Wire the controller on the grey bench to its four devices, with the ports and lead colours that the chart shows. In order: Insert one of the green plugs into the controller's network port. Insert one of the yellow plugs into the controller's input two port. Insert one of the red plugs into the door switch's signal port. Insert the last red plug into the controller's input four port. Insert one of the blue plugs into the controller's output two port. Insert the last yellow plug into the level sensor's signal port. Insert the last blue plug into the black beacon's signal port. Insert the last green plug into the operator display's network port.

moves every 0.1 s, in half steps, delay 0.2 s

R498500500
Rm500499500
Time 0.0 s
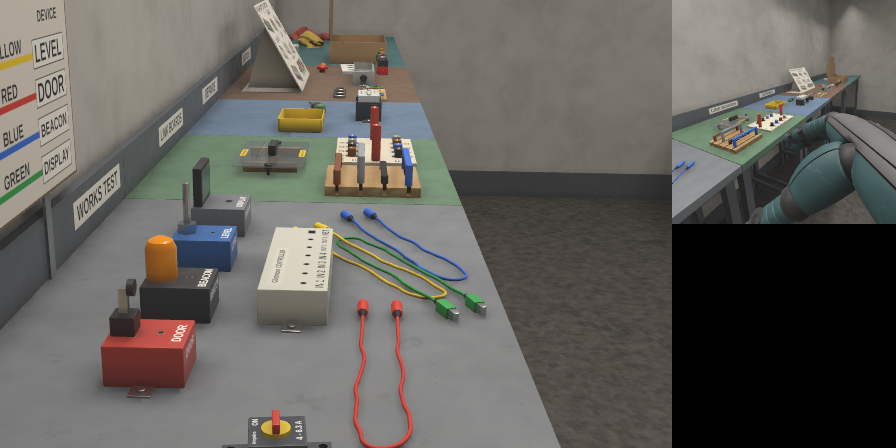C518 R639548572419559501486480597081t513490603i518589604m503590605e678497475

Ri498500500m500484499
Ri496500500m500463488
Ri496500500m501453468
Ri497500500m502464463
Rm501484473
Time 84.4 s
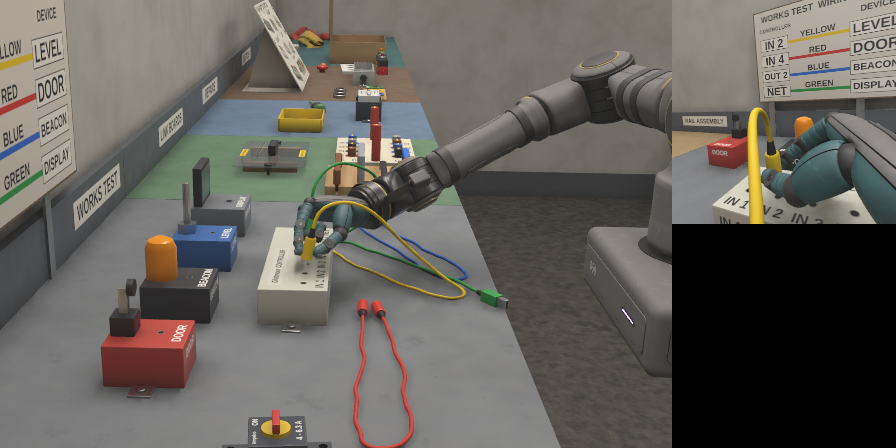C518 R493591511478550416406465504000t518534602i512554607m505538553e596546567

R498514500t499509497
R498514500
hold
hold
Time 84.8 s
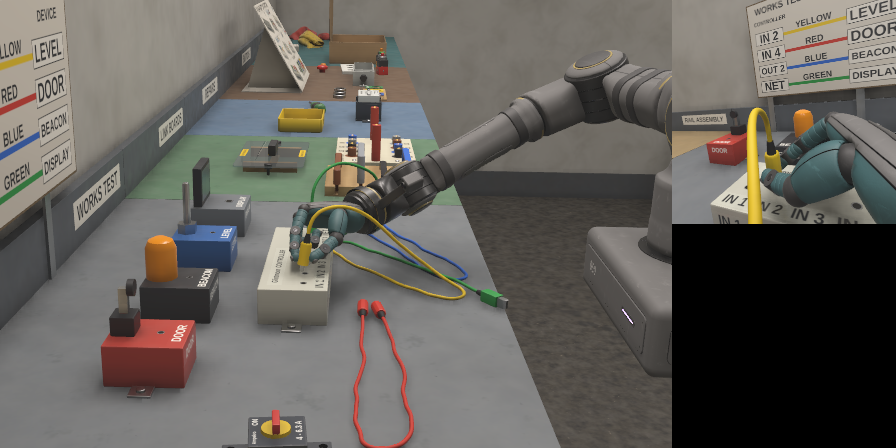C518 R493593511479549415405468504000t519534603i512554607m505538553e595547566

R500502500
Rt500512495i502485495
Rt501514493i503483494
Rt501517492i503480493
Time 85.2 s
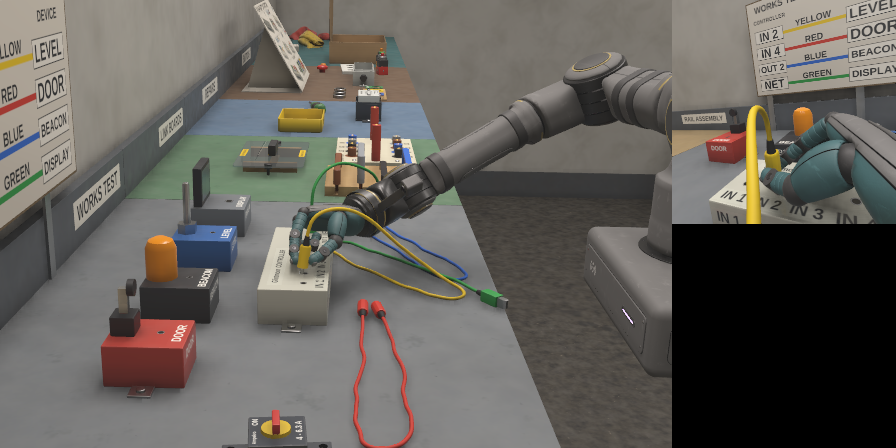C518 R492594511479549415405468504000t520534603i512554607m505538553e595547566

Rt500516493i503482494
R500502498500500502500t496507498i502488497
R500504498i502488496
R500506500501500504500
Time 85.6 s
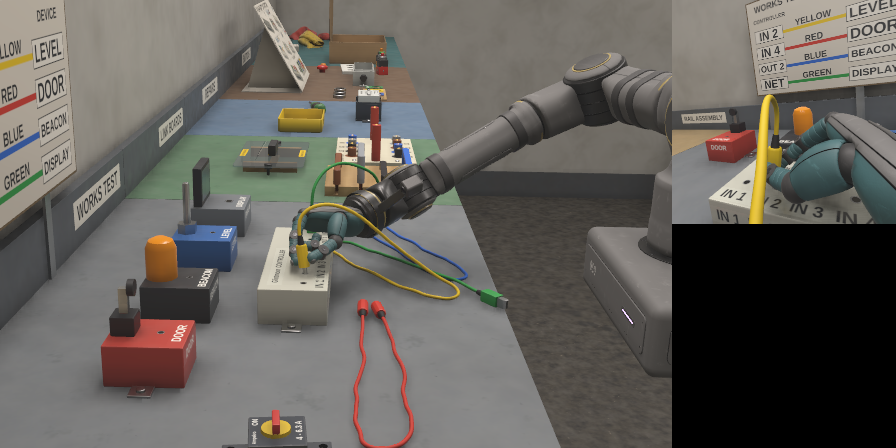C518 R493594511479549415405468504000t523537602i512554606m505538553e595548566

hold
Rt496509496i502485496
R498504500t496512494i503482494
Rt496514493i503480493
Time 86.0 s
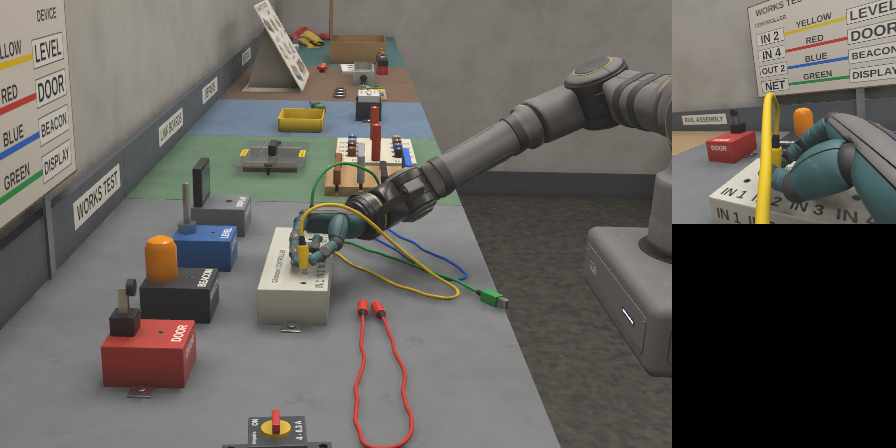C518 R493594511478549415406466504000t523537602i512554606m505538553e595549566

Rt496515492i504477491
Rt497516492i505474490
Rt496516492i505473489
hold
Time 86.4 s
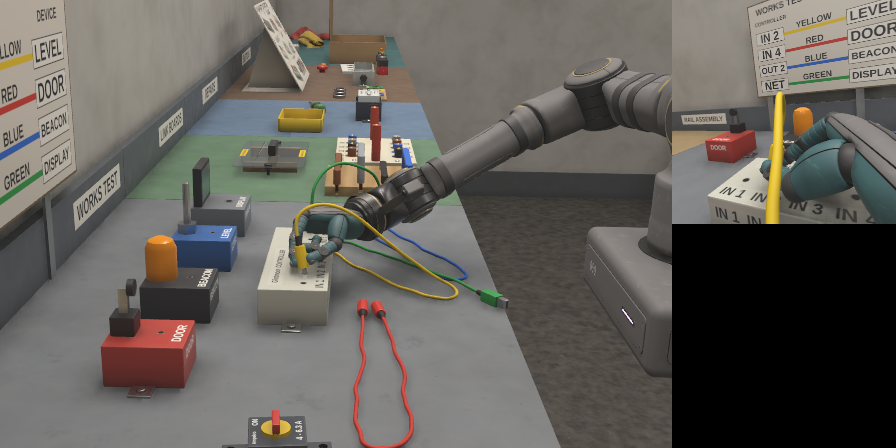C518 R492595511478549415406466504000t524539600i512554606m505538553e595549566

Rt493509496i503482494
R500500500t492504499i502487496
Rt492506498
R500502500500500502500t492508497i502485495
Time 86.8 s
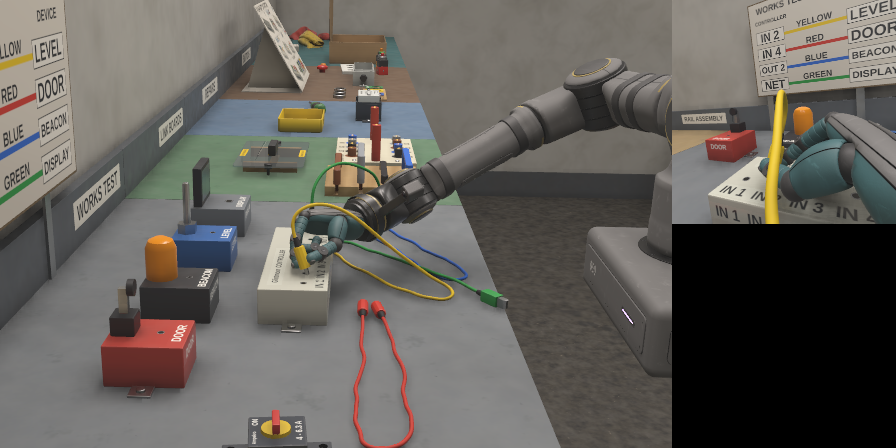C518 R493595511478549415406466504000t525538601i513553606m505538553e595549566

Rt493512494i503481493
R498504500499500504500t494515492i504478491
R498506500t494518491i505475489
Rt494519489i506471486
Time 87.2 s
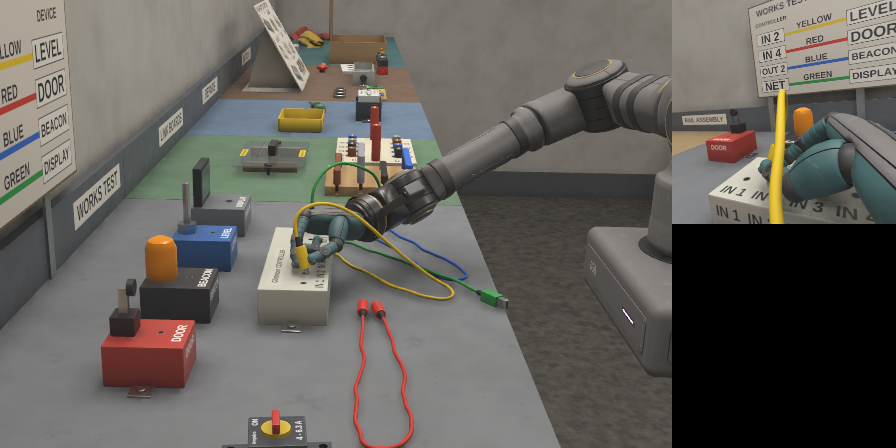C518 R493595511478548415406465504000t525539600i513553606m505538553e595550566

Rt494521487i507469484
R500502498502500500500t493521487i507467483
Rt491515492i505474488
Rt486503501i503481492m500500499
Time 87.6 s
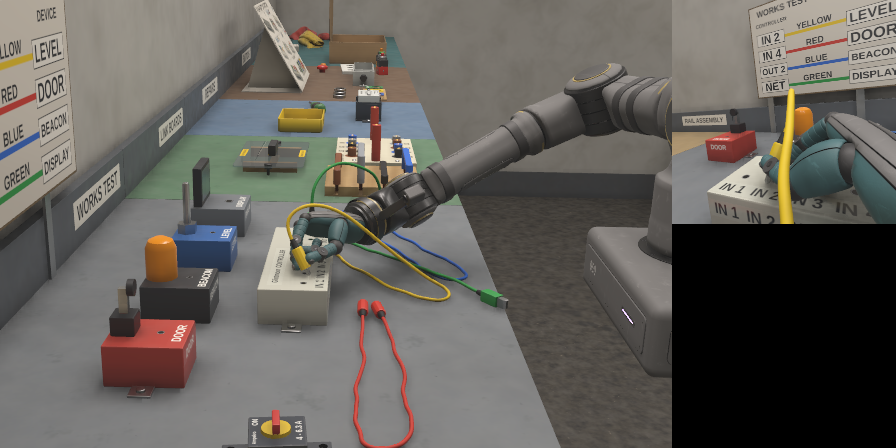C518 R493596511477548415407464504000t529543598i513549605m505538553e595551566

Rt484497504i502491496
Rt489493505
Rt487483508i497514506m500500502
Rt487487507i497509506m500499511
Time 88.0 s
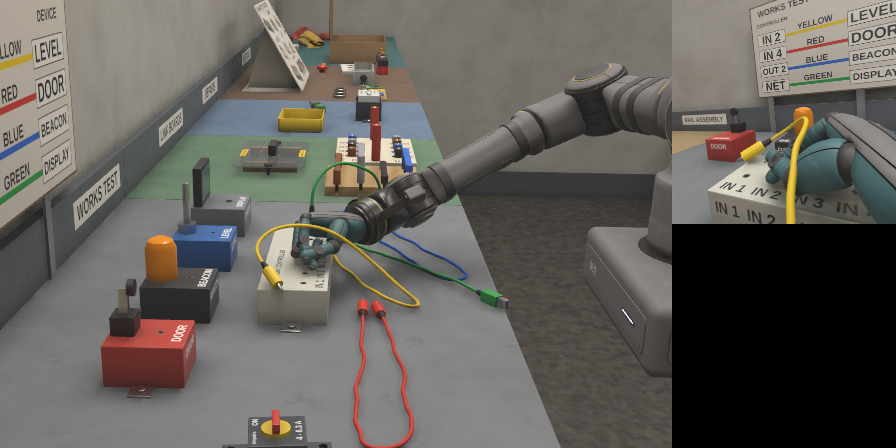C518 R493596511477549416407464504000t525547597i516534600m506538552e596551566

Rt488486507
Rt489488505i499503502
Rt489491504i500499500
Rt490494503
